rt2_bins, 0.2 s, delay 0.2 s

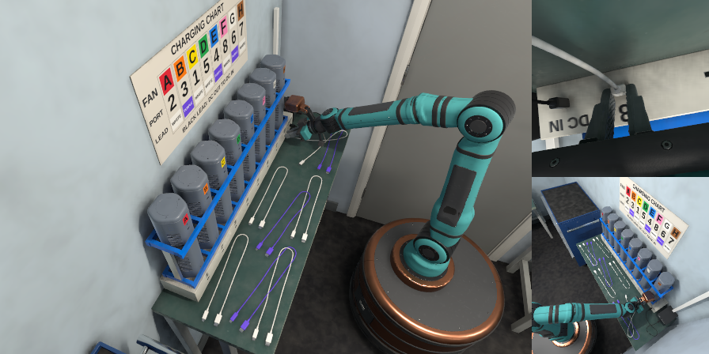R 790 -93 820, 80 12 -59, -15 99 0, 15. Camera 308 947 1833, 33 -57 -75, -87 -50 0

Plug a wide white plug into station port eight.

0 127 129 128 127 129 128 177
